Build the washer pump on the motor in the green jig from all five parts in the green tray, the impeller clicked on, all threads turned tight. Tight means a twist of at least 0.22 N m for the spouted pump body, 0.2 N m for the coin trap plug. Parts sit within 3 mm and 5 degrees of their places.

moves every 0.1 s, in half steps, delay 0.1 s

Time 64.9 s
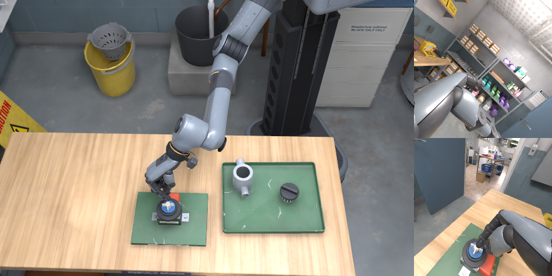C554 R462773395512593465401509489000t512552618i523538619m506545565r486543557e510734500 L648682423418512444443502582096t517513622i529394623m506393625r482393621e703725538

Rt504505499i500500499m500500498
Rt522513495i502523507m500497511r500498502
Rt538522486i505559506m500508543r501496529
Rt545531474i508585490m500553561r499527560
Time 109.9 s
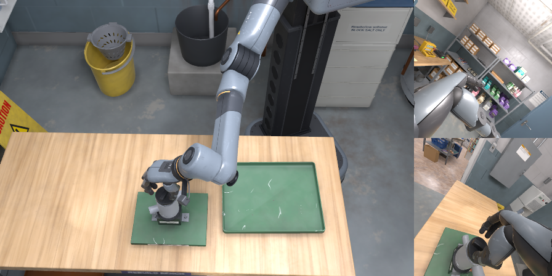C554 R460761392495600501408496538043t516517623i526577624m506577624r487540567e515716467 L648682423418512444443502582096t517513622i529394623m506393625r482393621e703725538

R466500499500502500500
R465500506
R467500516t502503500
R470500527t502505500
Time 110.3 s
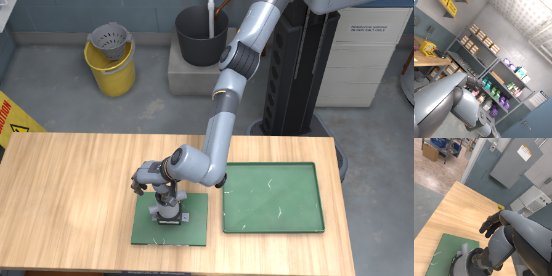C554 R453761392496600501408496539049t516512623i526577624m506577624r487540567e513713466 L648682423418512444443502582096t517513622i529394623m506393625r482393621e703725539

R483502536t501506500
R497502543t500507500
R512502540t499507500
R526500531t497504500
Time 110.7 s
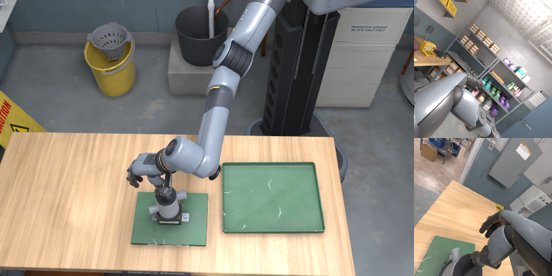C554 R452761400495600500408496540042t520519624i526577624m506577624r487540567e510719474 L647682423418512444444502582096t517513622i529394623m506393625r482393621e703725538

R536502514t496501500
R540502498t496498500
R537502485t497496500
R528502474t498494500
